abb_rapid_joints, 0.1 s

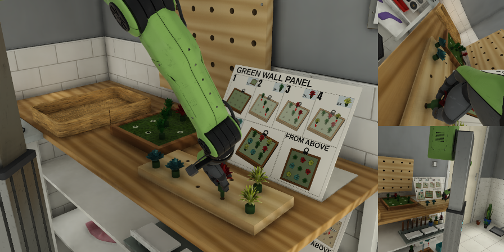R joints -52 46 61 39 4, 82 -517 72, 27 -30 -92, 80 60 4, 16, tips 16 29 124, 21 60 125, 4 60 125, -13 56 122. Torso joints 890. Base. Camera -747 -639 549, 91 21 -36, 21 -98 -4
MoveAbsJ [-52.3,46.2,60.8,39.1,4.2], vmax, fine, tool0;
g_MoveTo 16.1;
Set_thumb [15.8,28.7,123.8];
Set_index [20.9,60.0,125.0];
Set_middle [3.7,59.6,125.2];
Set_ring [-12.6,55.6,121.9];
Set_torso [890.2];
Set_base [0.0,0.0,0.0];

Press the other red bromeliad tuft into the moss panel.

MoveAbsJ [-57.9,52.0,64.7,42.4,2.5], vmax, fine, tool0;
g_MoveTo 1.5;
Set_thumb [15.6,39.0,121.2];
Set_index [20.2,53.6,123.0];
Set_middle [3.9,56.1,124.3];
Set_ring [-12.0,53.3,121.3];
